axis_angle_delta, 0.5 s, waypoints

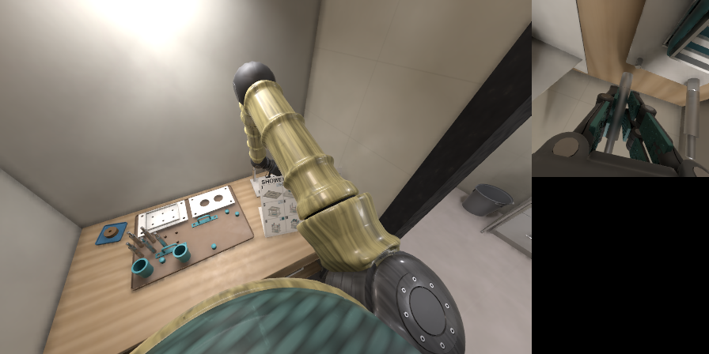R 671 -620 114, -31 -74 -60, 94 -31 -10, 17. Base. Head -36 43. Camera 118 -48 828, 59 -42 -68, -58 -81 0

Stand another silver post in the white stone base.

position: 0.9 -0.5 -1.2; rotation: -0.74 -0.23 -0.63 9.9; gripper: 0.0
head: 0.1 0.0
